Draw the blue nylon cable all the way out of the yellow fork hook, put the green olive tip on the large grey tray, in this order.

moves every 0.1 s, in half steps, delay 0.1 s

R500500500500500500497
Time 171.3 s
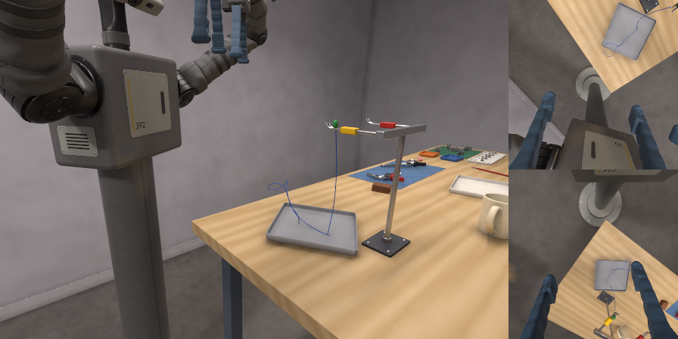C516 R479479396500600500510500599124e447441325 L491479451500600500490500401124e501446528

R505506503499502496500
R514514504499504490489
R528528508498506482500
R540540513497510476481
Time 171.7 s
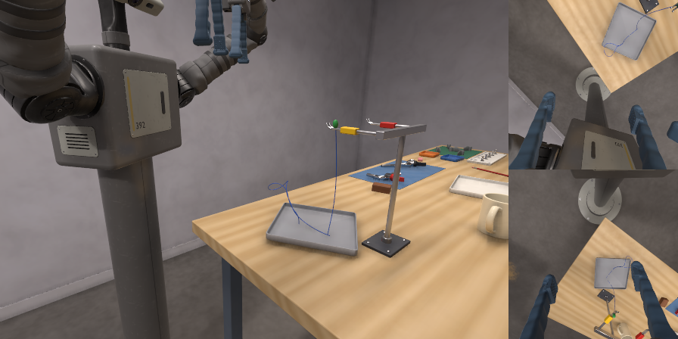C516 R481480397503600500512500599122e447441325 L491479451500600500490500401124e501446528

R551552515496512468500
R558558517494514462491
R562562518495514459500
R563564520495516458492
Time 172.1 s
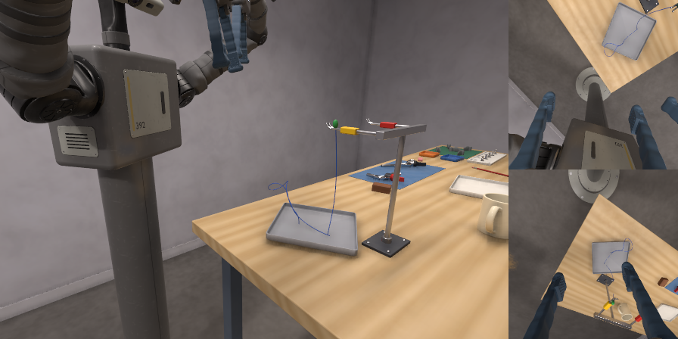C516 R489489399522597496519500598096e450444325 L491479451500600500490500401124e501446528

R564564522497516457500
R563564520497516457491
R563562520495514458500
R563562520495514458491
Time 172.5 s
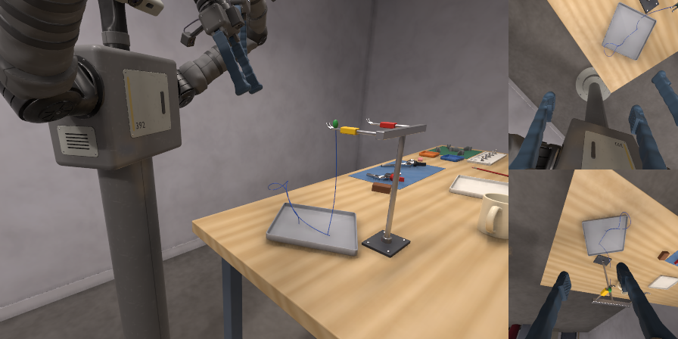C516 R500500403545589490529497596079e456447327 L491479451500600500490500401124e501446528

R563562520495514458500
R564562517494516456490
R564562517494516456500e552510565
R564560515494516456492e551506576
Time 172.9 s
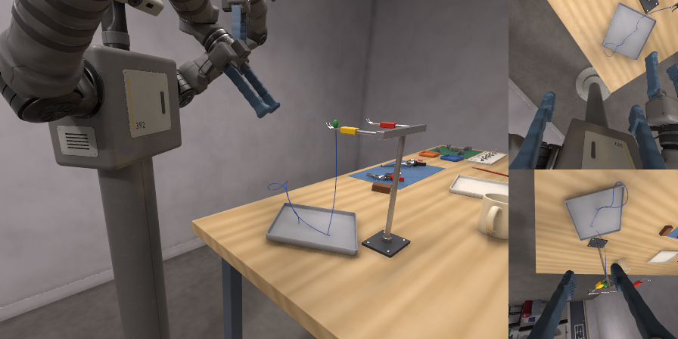C516 R512511406564574481536492593060e463448335 L491479451500600500490500401124e501445528

R565560513495516458500e544492591
R566558510495516458493e533476611
R569554505495516458500e527472626
R573550500495514458494e525478637
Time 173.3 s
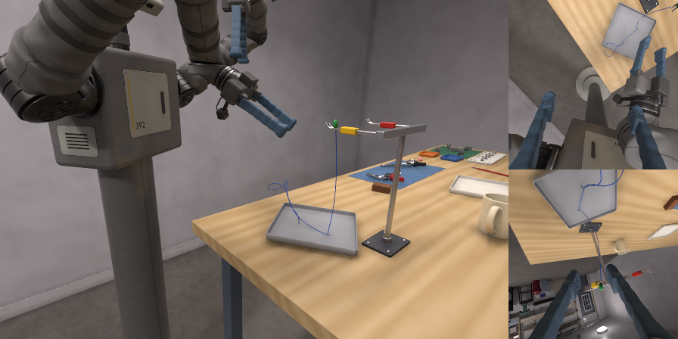C516 R523522409578556472542485589045e471447350 L491479451500600500490500401124e501445528

R573544493494514460500e524494629
R568538491494514462497e520504624
R557530488497512470500e513506607
R543520490497508476500e507506588
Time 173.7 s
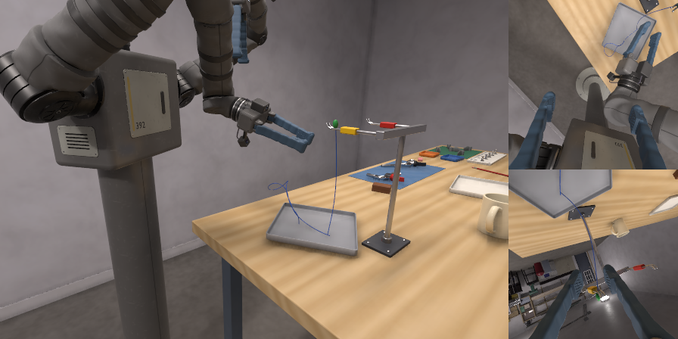C516 R535530408586536464545478586036e475445372 L491479451500600500490500401124e501445528

R529510493498506486500e501504556
hold
R505502496499502498500
hold
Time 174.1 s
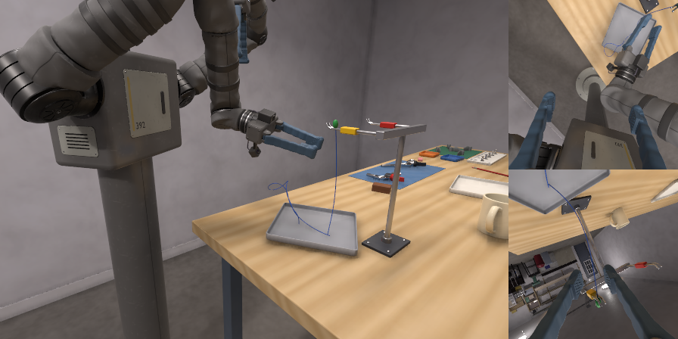C516 R540532407588528461546475585036e476446384 L491479451500600500490500401124e501445528

hold
hold
R515502493499500498496
R529506486499500498491e504504499
R541510478499500498500e504508499
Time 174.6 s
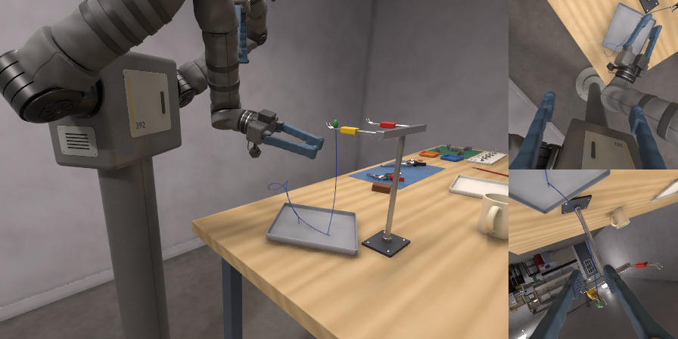C516 R540532407588527461546475585036e476446384 L491479451500600500490500401124e501446528

R545514477499500498486e506508498
R544514480e507510496
R538512482e506510494
R524508488e505506494
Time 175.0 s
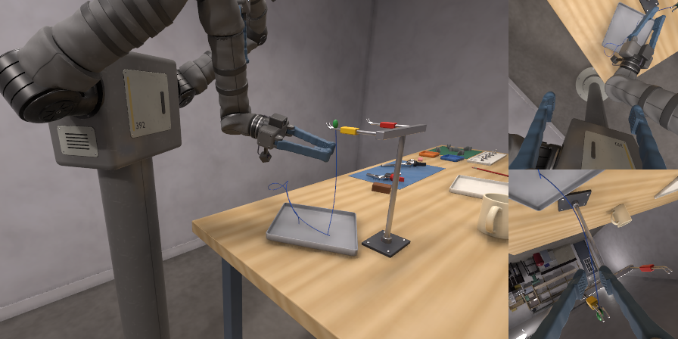C516 R548534403588526460546475585021e477448384 L491479451500600500490500401124e501446528

R511502494
hold
R500500500500500500479
R500500500
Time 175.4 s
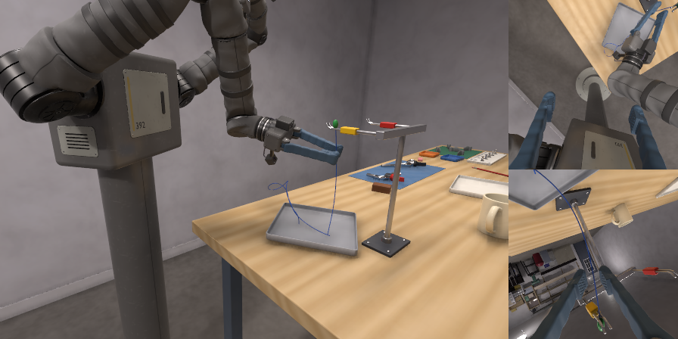C516 R551535402588526460546475585021e478449383 L491479451500600500490500401124e501446528

hold
hold
hold
hold
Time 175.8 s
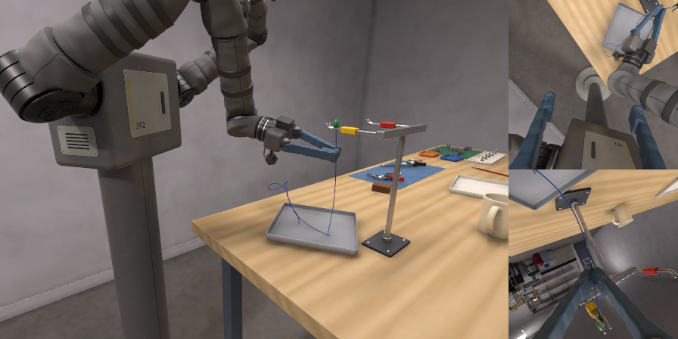C516 R551535402588526460546475585000e478449383 L491479451500600500490500401124e501446528

hold
hold
R493492511
R486484523
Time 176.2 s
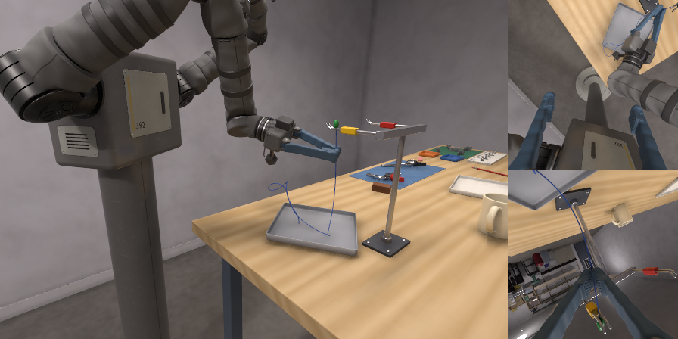C516 R551535402588526460546475585000e478449383 L491479451500600500490500401124e501446528

R474482538
R467490542504502501500
R467502534515508501500
R469512522530516501500
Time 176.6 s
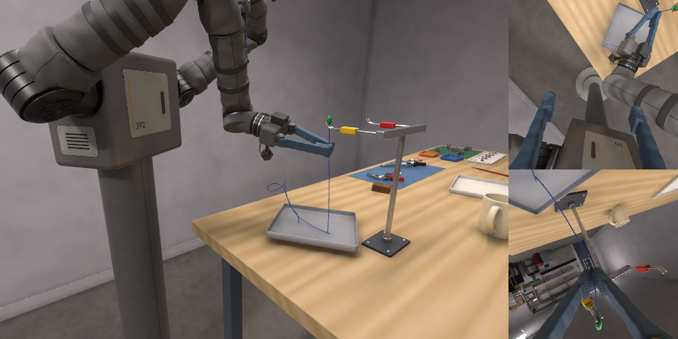C516 R547533407588526460546474585000e476447387 L491479451500600500490500401124e501446528

R473520509545522502500
R475526500553526502500
R475530495560530504500
R475532495560532504500
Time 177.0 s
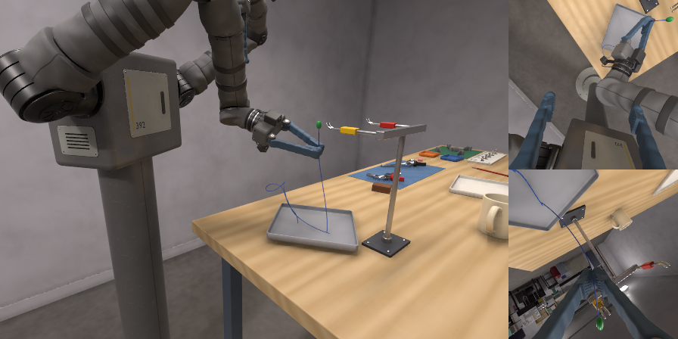C516 R542536409583537458555457571000e478449382 L491479451500600500490500401124e501446528

R477532495562532503500e511526429
R479534492562530503500e508530426
R481536492562530503500e507538416
R482536489560530504500e508552407
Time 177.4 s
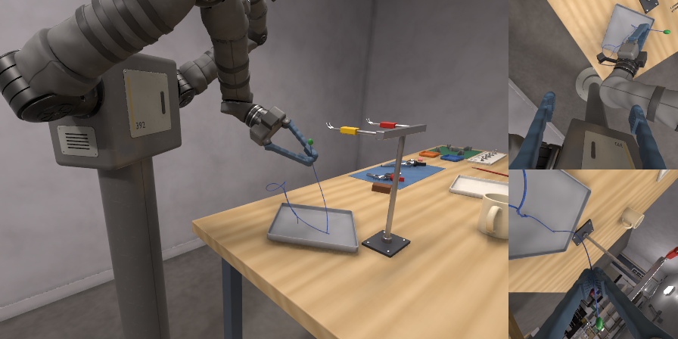C516 R538541408574554460567438540000e480454370 L491479451500600499490500401124e501446528

R484536488560530504500e503554405
R486536488560530504500e494548409
R489538487562532503500e489552407
R491540486562532503500
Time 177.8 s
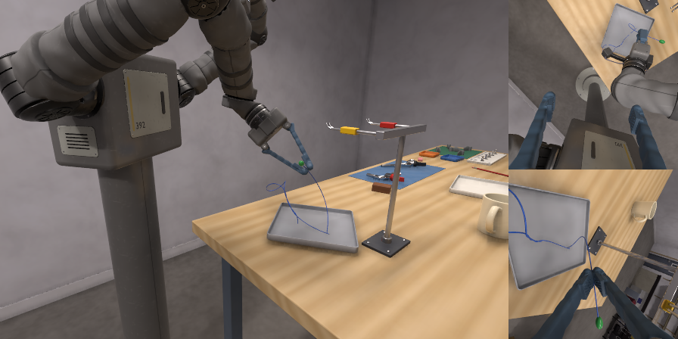C516 R535547407566569469573431503000e481463354 L491479451500600499490499401124e501446528

R493540485562530503500
R496540487562530503500
R496540489562530503500
R496540493562530503500
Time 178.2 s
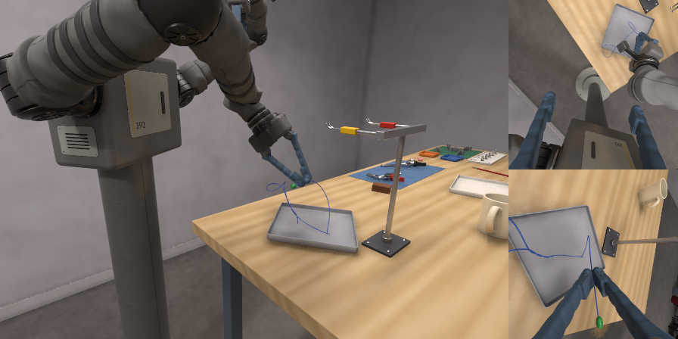C516 R534554404560579485571439464000e478475337 L491479451500600499490499401124e501446528

R495540497560530504500
R496540499560530504500
R496540501559530502500
R498538501561530501500
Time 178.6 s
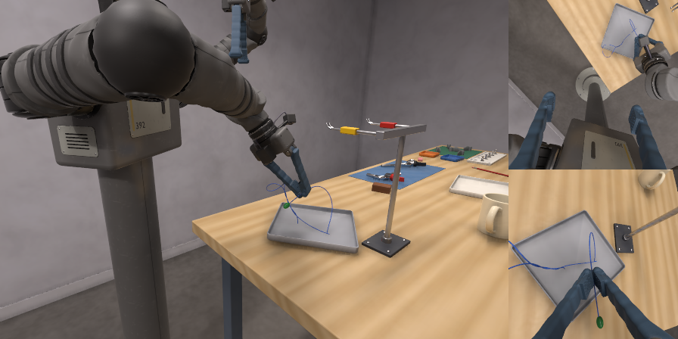C516 R533561404557582504563460433000e472492323 L491479451500600499490499401124e501446528

R500534500557528501500
R502530499551526503500
R502524499540520502500
R503518501530514501500
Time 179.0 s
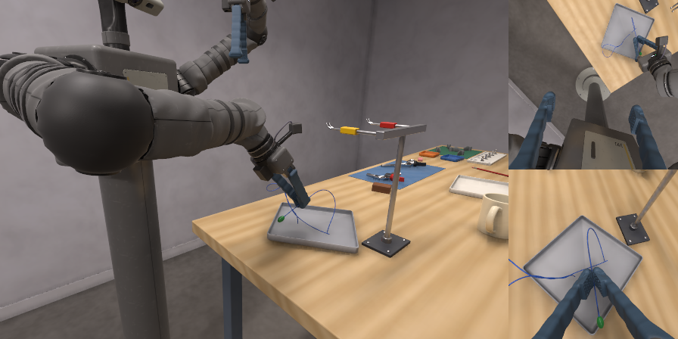C516 R533567404557579521549487414000e462509313 L491479451500600499490500401124e501446528

R502510499517508501500
R500504500508504499500
hold
hold
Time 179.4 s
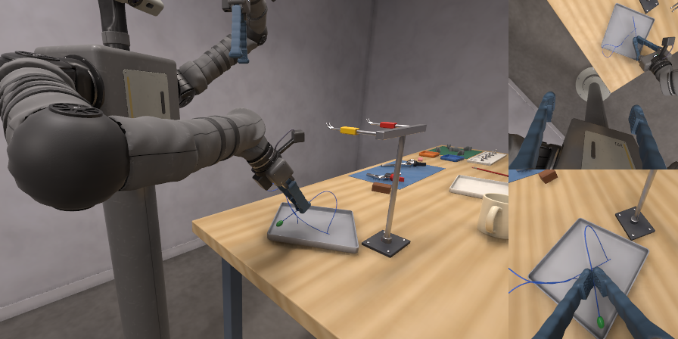C516 R533569404558576528543500410000e458515311 L491479451500600500490500401124e501446528

hold
R498514501
R496528501
R492538501499500503500
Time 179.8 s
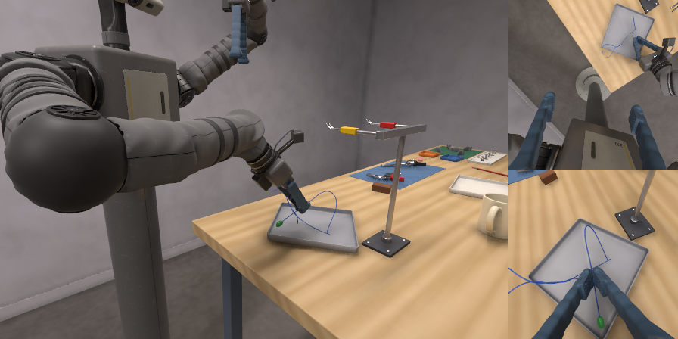C516 R533570404559576528543500410000e458516310 L491479451500600500490500401124e501446528

R489540499
R484530497e493508498
R479520494
R477510493
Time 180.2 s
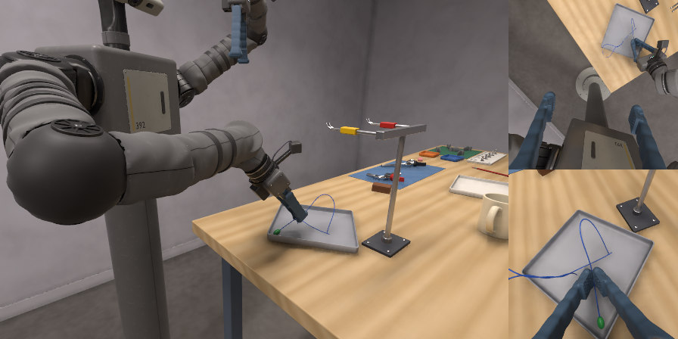C516 R531576404558577528543500410000e457519311 L491479451500600500490500401124e501446528

R479504492
R486502494
R492500496
hold
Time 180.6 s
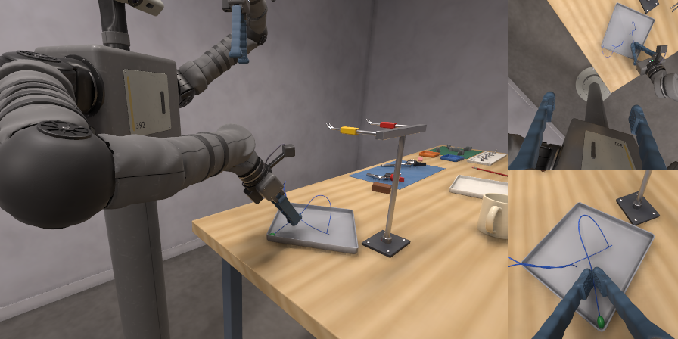C516 R527577402558576528543500410000e455519309 L491479451500600500490500401124e501446528

hold
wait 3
R499500498500500500540
R499500498500500500540
R500500500500500500540
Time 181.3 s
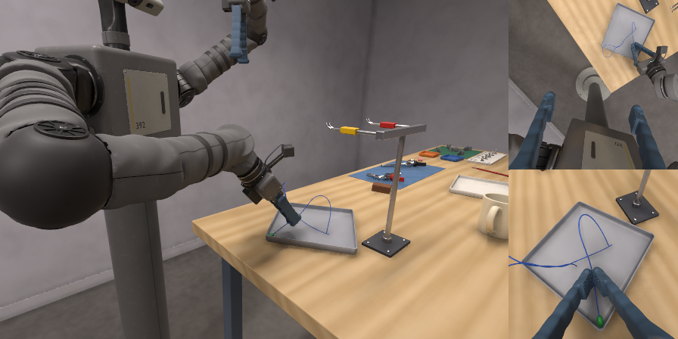C516 R527577402558576528543500410000e454519309 L491479451500600500490500401124e501446528

R500502500500500500540
R500500500500500500540
R500500500500500500540
R500500500500500500540
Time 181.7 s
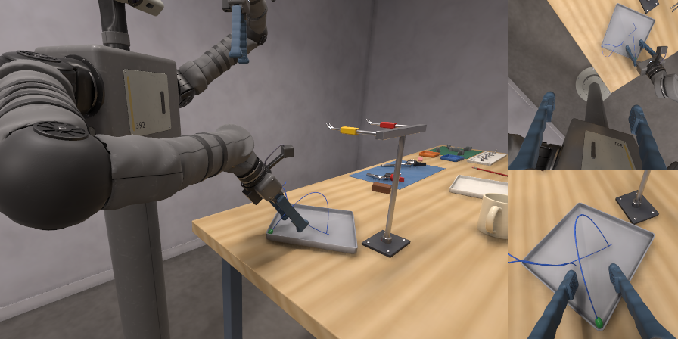C516 R527577402558577528543500410059e454519309 L491479451500600500490500401124e501446528

R500500500500500500531
hold
hold
R497492499500500500523
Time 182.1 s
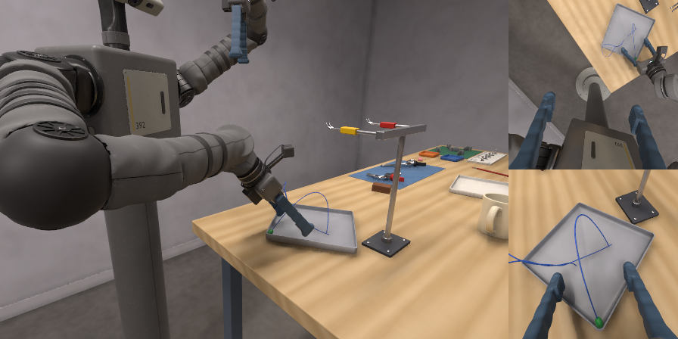C516 R527577402558577528543500410101e454519309 L491479451500600500490500401124e501446528

R491478497
R483460493
R475442489
R470424484
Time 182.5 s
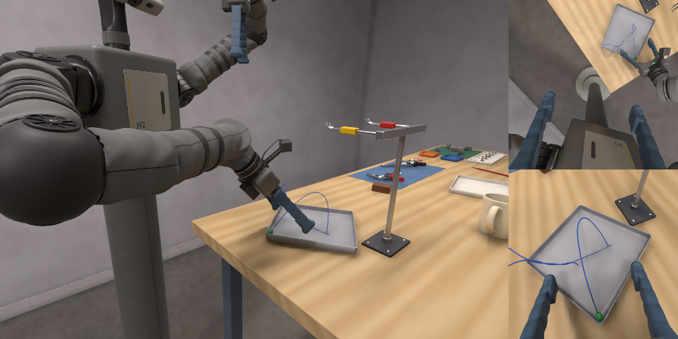C516 R525573401558576528543500410124e453517308 L491479451500600500490500401124e501446528

R462408481
R460398481e478432476
R463394482
R470398486
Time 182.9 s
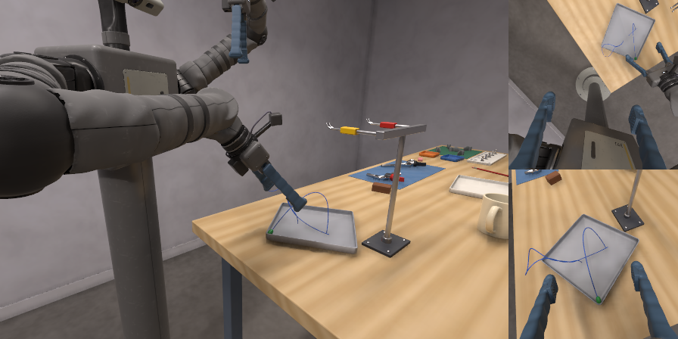C516 R519557398558576528543500410124e450509303 L491479451500600500490500401124e501446528

R475410489
R481426492
R486444494
R491464497
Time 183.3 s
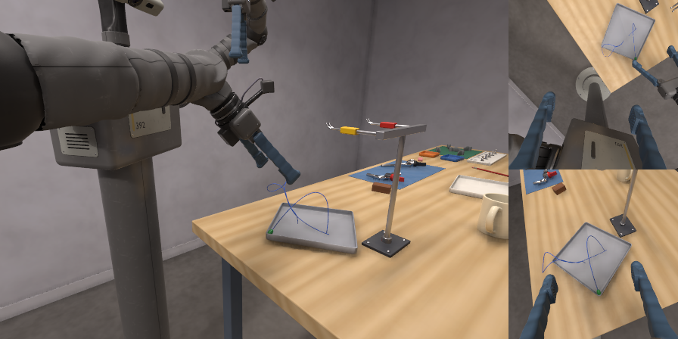C516 R515542396558576528543500410124e447499301 L491479451500600500490500401124e501446528

R496480499
hold
R500498500
hold
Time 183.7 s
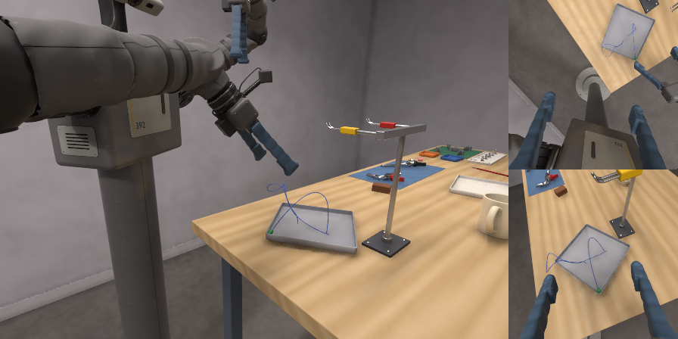C516 R514539396558577528543500410124e446496300 L491479451500600500490500401124e501446528

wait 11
R500520500500500500460
R501540502500500500460
R503570501500500500460
R503592503e501548502
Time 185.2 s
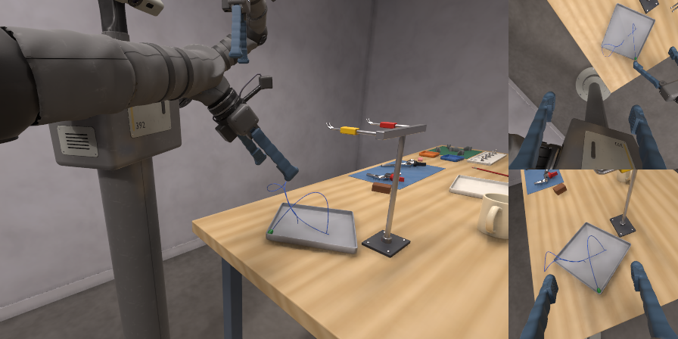C516 R514543396558577528543500410116e446498300 L491479451500600500490500401124e501446528

R501612504500500500460
R501620504500500500460
R499612503500500500460
R501596502500500500460
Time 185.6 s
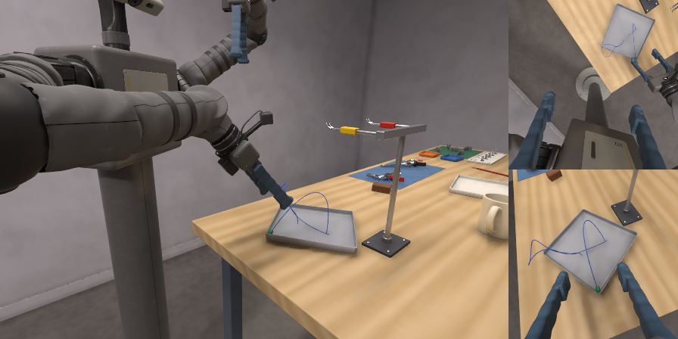C516 R514562397558577528543500410072e446508301 L491479451500600500490500401124e501446528

R501572502500500500460
R501552502500500500460
R500538500500500500460
R498532501500500500460e499512503
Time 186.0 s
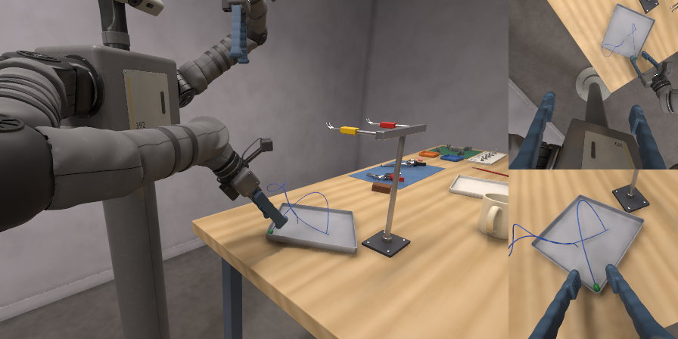C516 R515574397558577528543500410043e445517302 L491479451500600500490500401124e501446528

R500528500e501504502
R500526500500500500468e503500501
R500518500
hold
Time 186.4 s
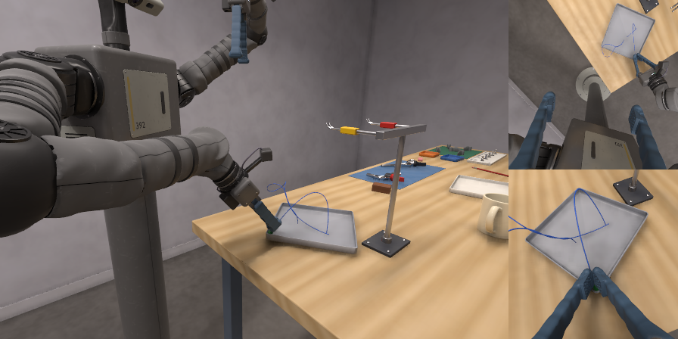C516 R515579397558577528543500410000e445518302 L491479451500600500490500401124e501446528

hold
hold
hold
hold
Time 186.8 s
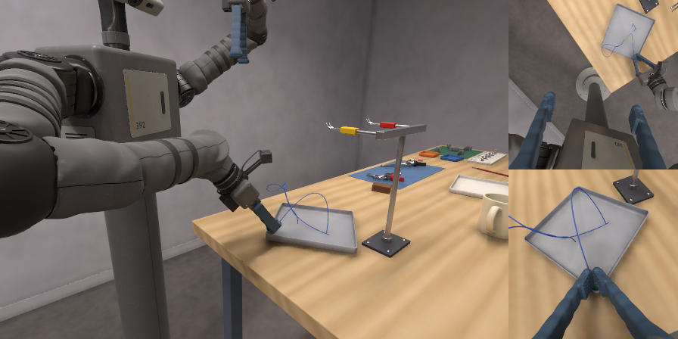C516 R514580397558577528543500410000e445518302 L491479451500600500490500401124e501446528

hold
Re506484500
R502502499e513470500
Re513470500
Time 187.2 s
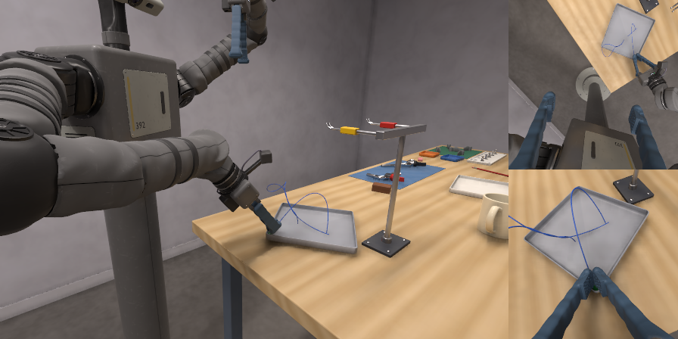C516 R514580397558577528543500410000e445518302 L491479451500600500490500401124e501446528

hold
R499498498
R498492501
R498476501
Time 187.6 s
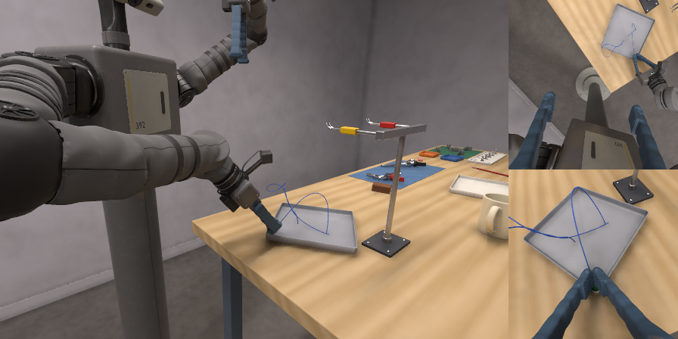C516 R515580397558577528543500410000e447514302 L491479451500600500490500401124e501446528

R500458500500500500540
R500434500500500500540
R500410500500500500540e505440494
R500388500500500500540e505426494
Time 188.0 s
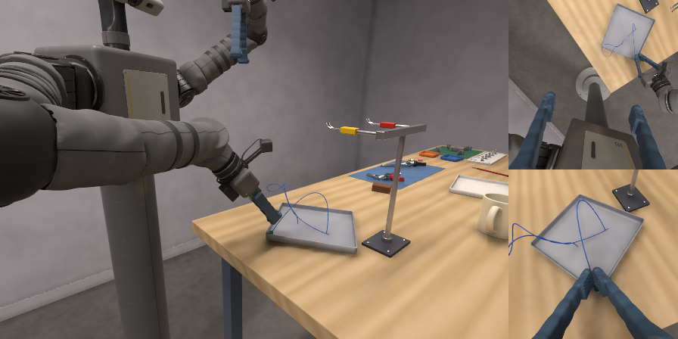C516 R514572397558577528543500410000e447511302 L491479451500600500490500401124e501446528

R500376500500500500540e503418495
R500380500500500500540
R498394501500500500540
R498418501500500500540
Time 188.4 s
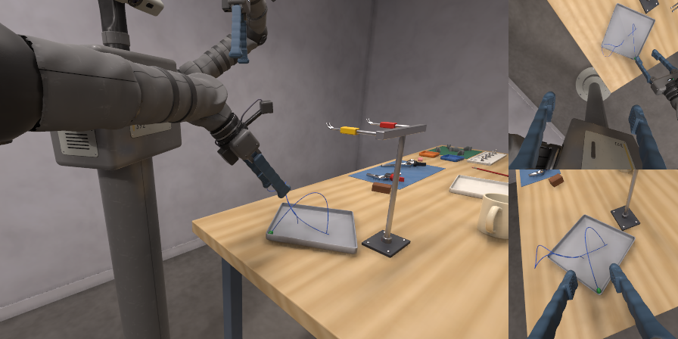C516 R515551397558576528543500410069e447498301 L491479451500600500490500401124e501446528

R500442500500500500540
R501466502500500500528
hold
hold
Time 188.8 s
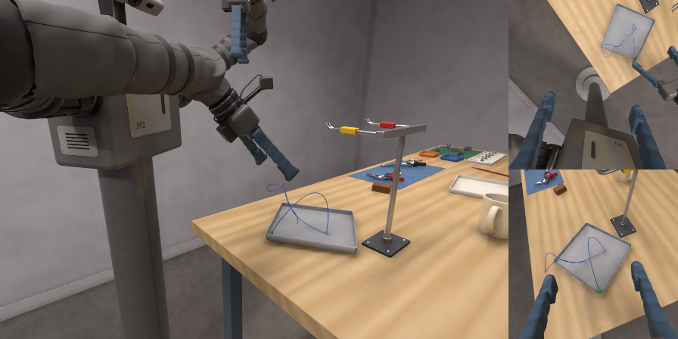C516 R514541397558576528543500410124e447491301 L491479451500600500490500401124e501446528

hold
hold
hold
hold
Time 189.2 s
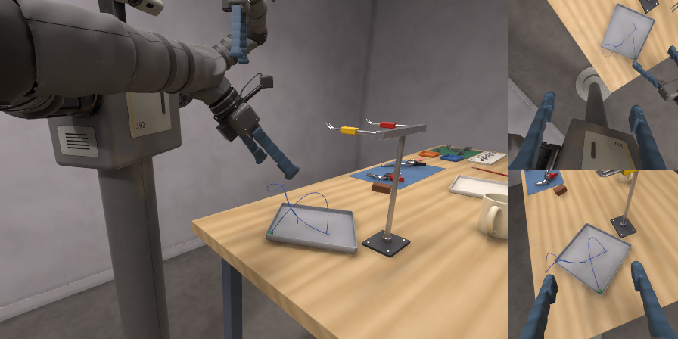C516 R514541397558576528543500410124e447491301 L491479451500600500490500401124e501446528

hold
hold
hold
hold
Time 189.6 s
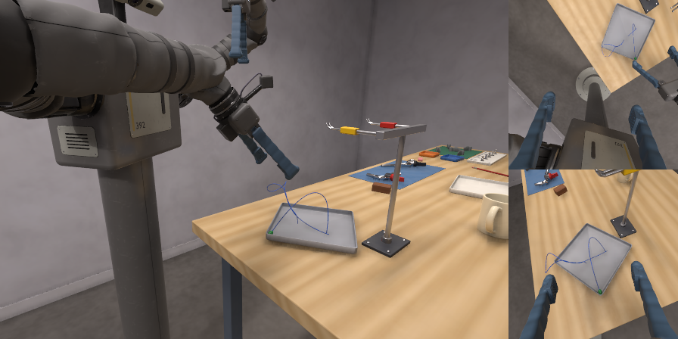C516 R514541397558576528543500410124e447491301 L491479451500600500490500401124e501446528

done
